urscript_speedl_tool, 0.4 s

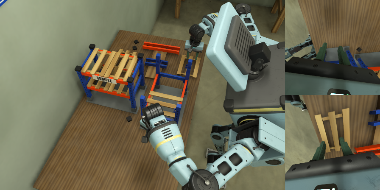R 284 1082 1057, 1 100 0, -97 1 26, 44. L 8 966 441, 0 100 0, -79 0 61, 35. Base. Camera 1198, -4 82 57, 100 4 0

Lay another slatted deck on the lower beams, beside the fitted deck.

speedl(in_tool([-0.030, 0.015, 0.129, 0.00, 0.00, 0.09]), a=5) # right
rq_move(153) # right
speedl(in_tool([0.000, 0.000, 0.000, 0.00, 0.00, 0.00]), a=5) # left
rq_move(175) # left
set_base([0.000, 0.000, 0.000])
